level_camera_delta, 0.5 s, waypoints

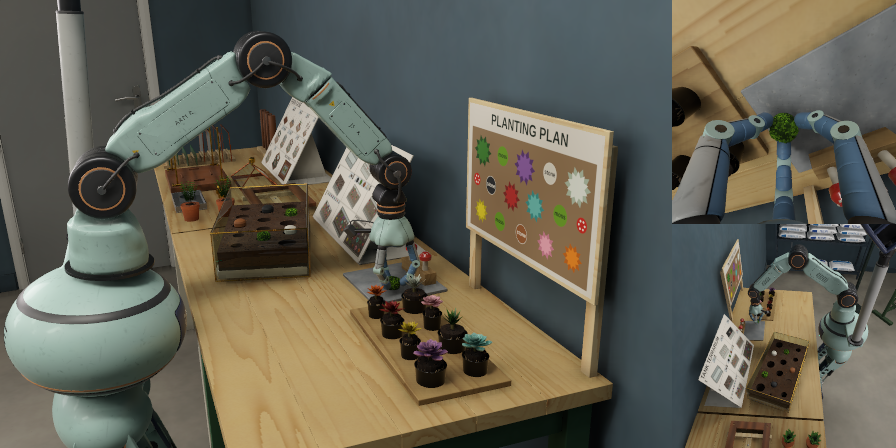R 101 586 1357, 0 100 0, 60 0 80, 29, tips 0 -23 146, 19 11 146, -19 11 146. Base. Camera 626, -1 32 95, 100 4 0

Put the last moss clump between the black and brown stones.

R453426549500499501486t500508497i489494495m510494496 B500500500
